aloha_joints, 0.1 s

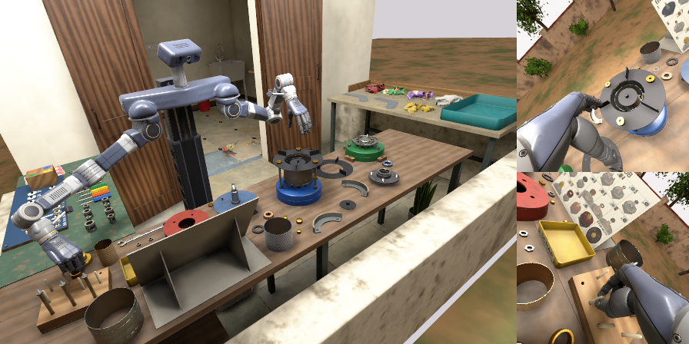R joints 75 71 -61 36 92 -82 -78, 452 -611 89, 0 0 -100, 85 52 0, 0, tips 15 38 125, 16 56 126, 6 44 69, -9 40 61, -21 39 56. L joints 90 71 -46 111 81 -101 4, 374 407 294, 0 0 -100, -100 9 0, 96, tips 15 12 123, 21 -106 124, 4 -106 125, -13 -107 122, -28 -104 102. Torso joints 571. Base. Camera 1416 -438 782, -76 45 -47, 54 83 -9
[1.569, 1.241, -0.795, 1.931, 1.416, -1.754, 0.064, 1.00, 0.015, 0.012, 0.123, 0.021, -0.106, 0.124, 0.004, -0.106, 0.125, -0.013, -0.107, 0.122, -0.028, -0.104, 0.102, 1.309, 1.241, -1.066, 0.622, 1.607, -1.427, -1.366, 0.00, 0.015, 0.038, 0.125, 0.016, 0.056, 0.126, 0.006, 0.044, 0.069, -0.009, 0.040, 0.061, -0.021, 0.039, 0.056, 0.571, 0.000, 0.000, 0.000]

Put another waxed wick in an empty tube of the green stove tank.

[1.569, 1.240, -0.795, 1.931, 1.416, -1.754, 0.064, 1.00, 0.015, 0.012, 0.123, 0.021, -0.106, 0.124, 0.004, -0.106, 0.125, -0.013, -0.107, 0.122, -0.028, -0.104, 0.102, 1.312, 1.249, -1.063, 0.632, 1.606, -1.436, -1.355, 0.00, 0.016, 0.047, 0.122, 0.017, 0.047, 0.124, 0.006, 0.044, 0.067, -0.010, 0.041, 0.059, -0.021, 0.040, 0.054, 0.571, 0.000, 0.000, 0.000]
